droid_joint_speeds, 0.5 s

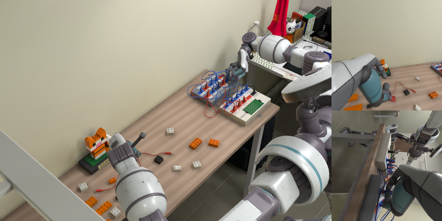R joints 93 54 -71 48 -33 103 4, 769 -449 64, 43 77 -48, -85 52 8, 0, tips 23 45 133, 27 69 136, 9 56 79. L joints 82 91 -48 114 107 -47 30, 638 399 277, 0 -58 -82, -100 0 0, 6, tips 24 -40 133, 26 -77 135, 9 -55 93. Torso joints 421. Camera -244 1157 1560, 50 -54 -68, -74 -67 -1

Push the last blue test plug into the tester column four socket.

[-0.01, -0.02, 0.00, -0.04, -0.01, 0.01, -0.02, 1.00, 0.003, 0.016, -0.006, 0.004, -0.014, -0.008, 0.000, 0.000, 0.000, 0.00, 0.00, 0.00, 0.00, 0.00, 0.00, 0.00, 0.95, 0.000, 0.000, 0.000, 0.000, 0.000, 0.000, 0.000, 0.000, 0.000, 0.000]
